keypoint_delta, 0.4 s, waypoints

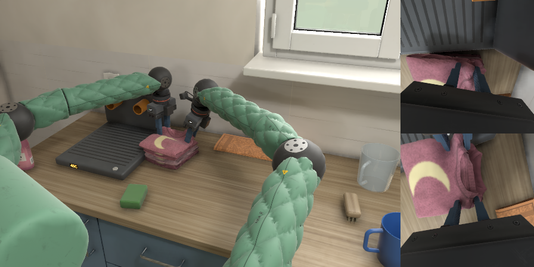R -49 656 1204, -29 93 21, 48 -5 88, 31. L -156 657 1269, -1 100 3, 64 -2 77, 30. Camera 744, -1 47 88, 100 2 0

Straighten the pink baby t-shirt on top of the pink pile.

R501499503498503496513495522 L501499502519495522498503498
